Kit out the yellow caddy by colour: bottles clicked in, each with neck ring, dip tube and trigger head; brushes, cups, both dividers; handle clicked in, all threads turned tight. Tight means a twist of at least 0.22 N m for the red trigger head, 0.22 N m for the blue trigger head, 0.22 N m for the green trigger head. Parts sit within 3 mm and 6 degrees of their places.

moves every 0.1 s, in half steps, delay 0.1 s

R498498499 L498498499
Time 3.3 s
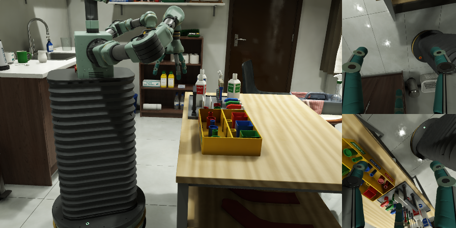C519 R501567587500600500469500595142t500418647i571541647m429541647e478533525 L465571757500600500530500405142t500582647i571459647m429459647e404531786

R498494499 L498494499
R498486499e504488502 L498484499e504488500
R497472501e504474502 L498470499e503474499
R497456501e504458502 L498456499e503458499
R496444500e503448504 L496446500e503448499
R496434498e503442504 L497436501e504442497
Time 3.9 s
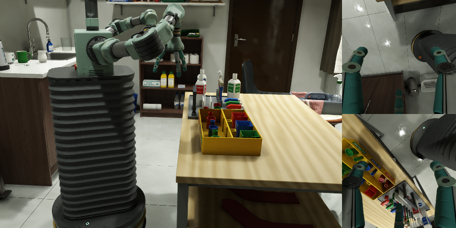C519 R501563587500600500470500595142t500418647i571541647m429541647e479529525 L465568757500600500530500405142t500582647i571459647m429459647e404527786

R498440499e503446504 L498440499e505446498
R498446499e503450504 L498446499e505450498
R498452499e504454502 L498452499e504454500
R498446499e504448502 L498446499e503448499
R497444501e504446502 L498444499e503446499
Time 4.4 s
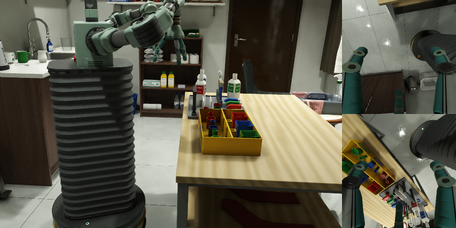C519 R501551587500600500470500595142t500418647i571541647m429541647e479518525 L465555757500600500530500405142t500582647i571459647m429459647e404515786

R497446501e504448502 L496446500e503448499
R497450501e504450502 L496450500e503450499
R498450499e502450501 L497450501e504452500
R498446499e502448501 L498446499e504448500
R498444499e502446501 L498444499e504446500
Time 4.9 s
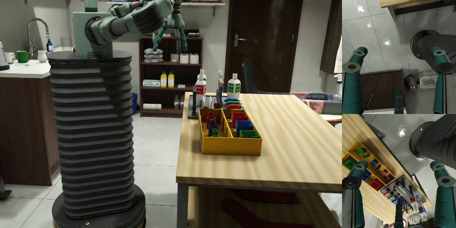C519 R501540587500600500470500595142t500418647i571541647m429541647e479507525 L465544757500600500530500405142t500582647i571459647m429459647e404504786

R498444499e502446501 L498444499e504444500
R496446498e502446501 L498446499e504446500
R496452500e502450501 L498452499e504448500
R496464500e502460501 L496464498e502460501
R497478501e503478499 L496478500
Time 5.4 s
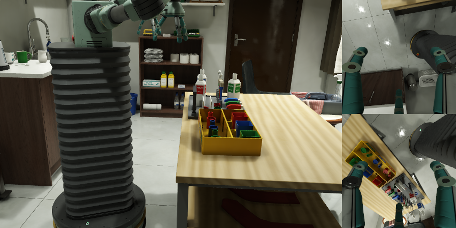C519 R501528587500600500470500595142t500418647i571541647m429541647e479495525 L465533757500600500530500405142t500582647i571459647m429459647e404492786

Re502488501
R498496499
hold
L498496499
hold
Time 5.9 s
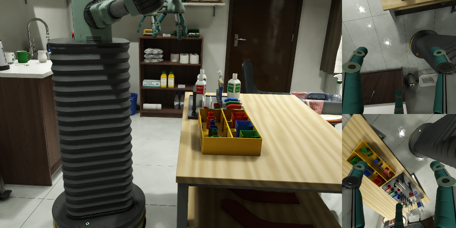C519 R501526587500600500470500595142t500418647i571541647m429541647e478492525 L465531757500600500530500405142t500582647i571459647m429459647e403489786

hold
B501499496
B505496488
B510492476
B514487465
B518483454
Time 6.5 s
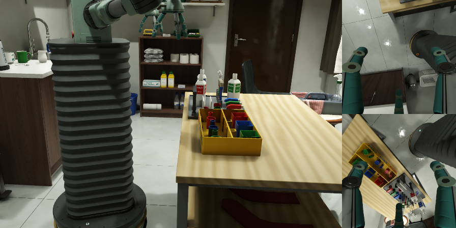C519 R501525583500600500473500596142t500418647i571541647m429541647e477491522 L470530755500600500527500404142t500582647i571459647m429459647e410489785

B522480444
B526477435
B528474428
B529472423
B530470419
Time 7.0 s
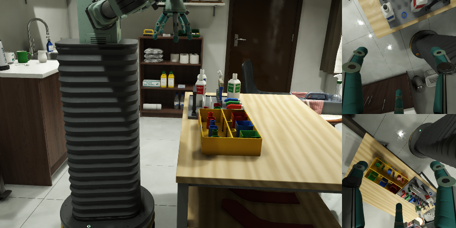C519 R501526555500600500493500600142t500418647i571541647m429541647e464492500 L506531730500600500507500400142t500582647i571459647m429459647e453489771

B532469416
B532469416
B531470417
B530471420
B529473425
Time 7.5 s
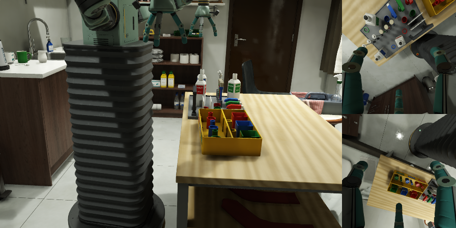C519 R490526516500600500522500598142t500418647i571541647m429541647e439492475 L545530682500600500478500402142t500582647i571459647m429459647e506489738

B526475432
B523478439
B520482448
B517486458
B512489469
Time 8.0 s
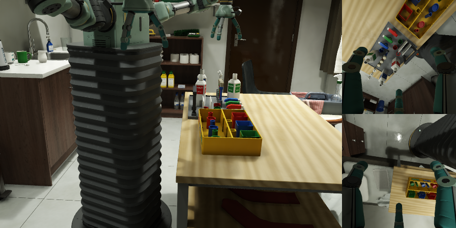C519 R473526489500600500544500590142t500418647i571541647m429541647e413492461 L565530637500600500456500410142t500582647i571459647m429459647e541489701

B508493481
hold
hold
hold
hold
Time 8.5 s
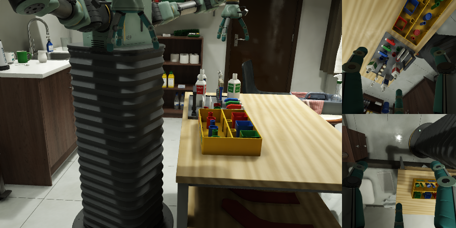C519 R468526482500600500549500587142t500418647i571541647m429541647e407491458 L569530624500600500450500413142t500582647i571459647m429459647e548489690

hold
hold
hold
hold
hold
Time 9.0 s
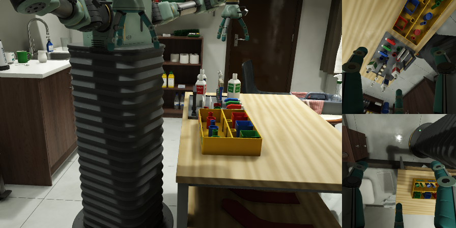C519 R468526483500600500549500587142t500418647i571541647m429541647e407491458 L569530625500600500451500413142t500582647i571459647m429459647e548489690

hold
hold
hold
L501502510500492500500t500495500i495503500m505503500
L506504519500484500500t500488500i489506500m511506500
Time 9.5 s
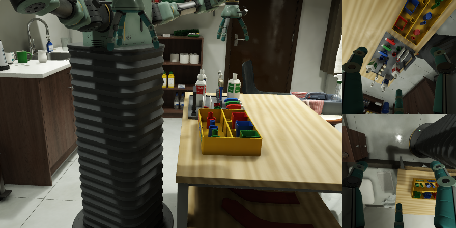C519 R468526483500600500549500587142t500418647i571541647m429541647e407491458 L569530625500600500451500413142t500582647i571459647m429459647e548489690

L509510534500472500500t500488500i490506500m510506500
L512512545500464500500t500491500i491505500m509505500
L515518556500454500500t500494500i490506500m510506500
L519520565500444500500t500495500i490506500m510506500
L523524574500436500500t500495500i491505500m509505500
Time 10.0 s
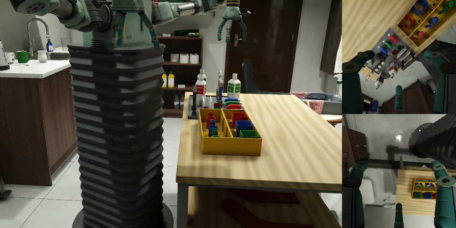C519 R468526483500600500549500587142t500418647i571541647m429541647e407491458 L571533632500600500469500405115t500567647i556467647m444467647e546492695

L526526582500430500500t500493500i491505500m509505500
L528526586501426498500t500492500i496502500m504502500
L527528588501424498500t500492500i496502500m504502500
L526528590501424498500t500492500i497502500m503502500
L528528590500424500500t500493500i486508498m514508498
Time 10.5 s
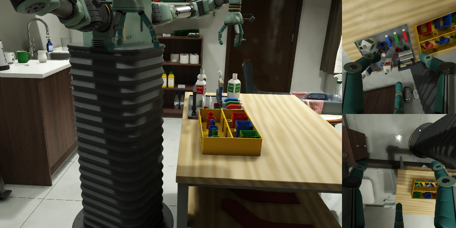C519 R468526483500600500549500587142t500418647i571541647m429541647e407491458 L577539649500600500521500402092t500556647i546473647m454473647e538498705

L528528590500424500500t500501500i499501500m501501500
L529528589500422500500t500498500i498502500m502502500
L527528588501422498500t500499500i505497501m495497501
L527528588501424498500i503498500m497498500
L527528588501426498500i503498500m497498500
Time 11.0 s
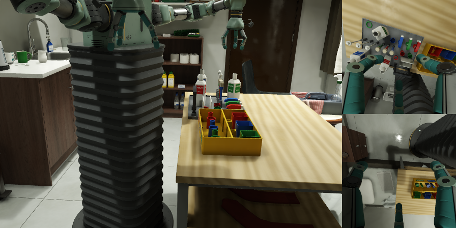C519 R468526483500600500549500587142t500418647i571541647m429541647e407491458 L584546668500600500571500430080t500551647i540477647m460477647e531503712

L527528585500426500500
L525526580500430500500
L522522573500436500500
L517518564503446499500
L516516554503454499500
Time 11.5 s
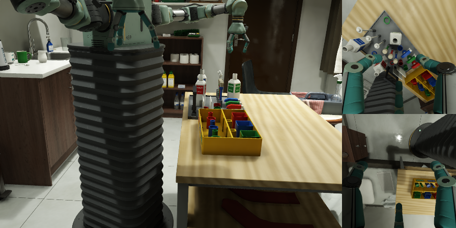C519 R468526483500600500549500587142t500418647i571541647m429541647e407491458 L590552687500600499597500477084t500550647i543475647m457475647e526505716

L513512543501462498500
L508508532500472500500
L504502518500484500500
hold
L499498502501498498500
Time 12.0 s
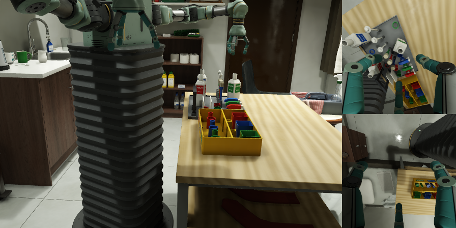C519 R468526483500600500549500587142t500418647i571541647m429541647e407491458 L593555696500600500600500504084t500550647i543475647m457475647e526505716

hold
hold
L496520498t500496500i496502500m504502500
L498548495t500488500i490506500m510506500
L501582494t500488500i490506500m510506500
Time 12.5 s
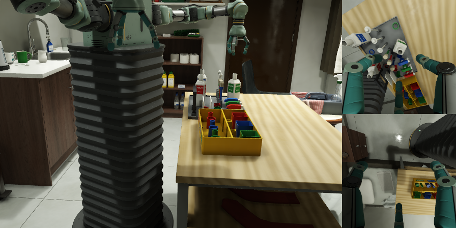C519 R468526483500600500549500587142t500418647i571541647m429541647e407491458 L593556696500600500600500505082t500549647i543475647m457475647e526505716

L503600495t500488500i489506500m511506500
L500600496t500487500i489506500m511506500
L499582497t500494498i494504498m506504498
L496550498t500480493i477513490m523513490
Lt500496499i496502499m504502499
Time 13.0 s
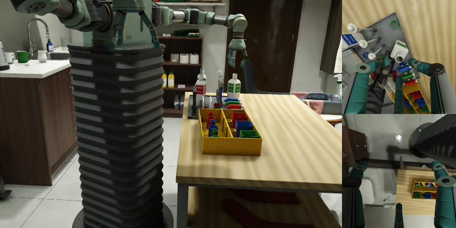C519 R468526483500600500549500587142t500418647i571541647m429541647e407491458 L594576695500600500600500505046t500530647i527484646m473484646e527508715

Lt500484495i482510492m518510492
Lt500507504i508495505m492495505
Lt500508503
Li511494505m489494505
hold
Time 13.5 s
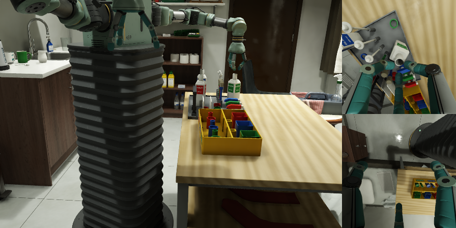C519 R468526483500600500549500587142t500418647i571541647m429541647e407491458 L594579695500600500600500505030t500524646i519488645m481489645e527508715

Lt500501500
L496494498
hold
L496494500
hold
hold
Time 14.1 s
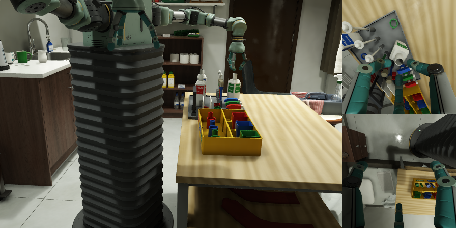C519 R468526483500600500549500587142t500418647i571541647m429541647e407491458 L594578695500600500600500505039t500528646i524486647m476486647e527508715

hold
L497522501
L497548501
L497568501
L498568499t500496500i497502500m503502500
L497548501t500495500i496502500m504502500
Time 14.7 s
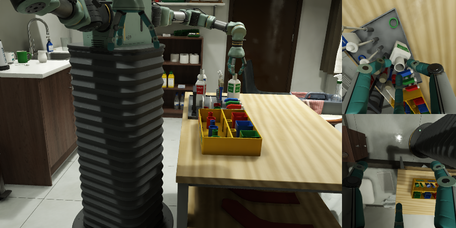C519 R468526483500600500549500587142t500418647i571541647m429541647e407491458 L593586695500600500600500504039t500528646i524486647m476486647e528509715

L497524501t500495500i496502500m504502500
Lt500495500i496502500m504502500
Lt500495500i496502500m504502500
Lt500495500i496503500m504503500
Lt500495500i496503500m504503500
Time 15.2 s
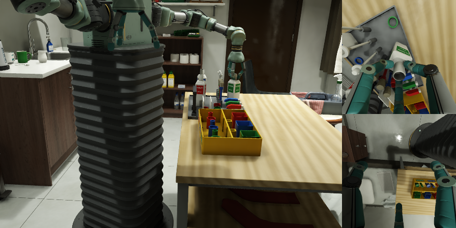C519 R468526483500600500549500587142t500418647i571541647m429541647e407491458 L594591695500600500600500504025t500520647i518489647m482489647e529510714

Lt500501500i496503500m500501500
L498498499t500493497i491505496m509505496
Lt500481490i478512486m523513485
Lt500472483i469517475m533519474
Lt500474484i470517476m532519475
hold
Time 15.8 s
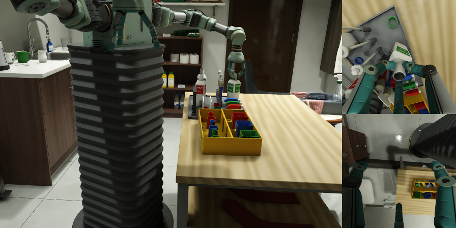C519 R468526483500600500549500587142t500418647i571541647m429541647e407491458 L594592695500600500600500504019t500517646i515492646m484490646e529510714

Li470517477m533520475
Lt500474484i469517476m533520474
hold
L496492498t500473483i468517474m534521472
L496468498i467518473m535521471
L497438494t500472482m535522470
L495410472500504500500i466518472
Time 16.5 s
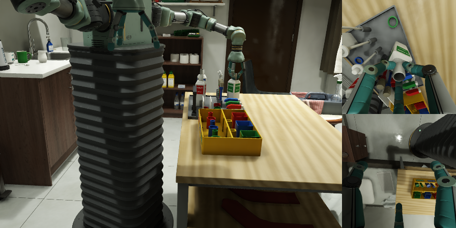C519 R468526483500600500549500587142t500418647i571541647m429541647e407491458 L594591695500600500600500505018t500516645i514492645m484490646e529510714

L490398442500508500500
L488408405500512500500
L486428376500516500500
L485456355500518500500
L483476347499520502500
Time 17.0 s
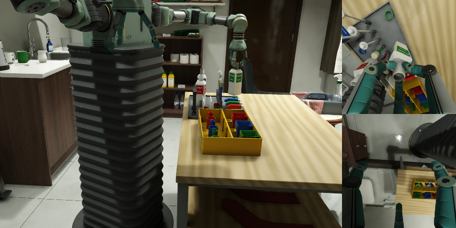C519 R468526483500600500549500587142t500418647i571541647m429541647e407491458 L592572681501600500600499498018t500516645i515494645m483491646e529507713

L481490346499520502500t500473483i464513472
L481494346499520502500e568500430
L481496346500518500500e571498420
L481496346500518500500
L482498345500520500500
